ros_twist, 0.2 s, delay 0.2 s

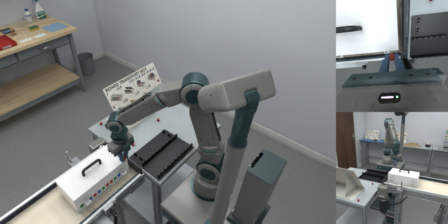R 399 212 189, 0 -1 -100, 0 -100 1, 15. Base. Camera -246 622 1090, 51 -57 -65, -75 -67 -1

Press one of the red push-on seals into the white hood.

twist: {linear: {x: 0.000, y: 0.007, z: -0.060}, angular: {x: 0.00, y: 0.00, z: 0.00}}
gripper: {position: 0.000}
cmd_vel: {linear: {x: 0.000, y: 0.000}, angular: {z: 0.00}}
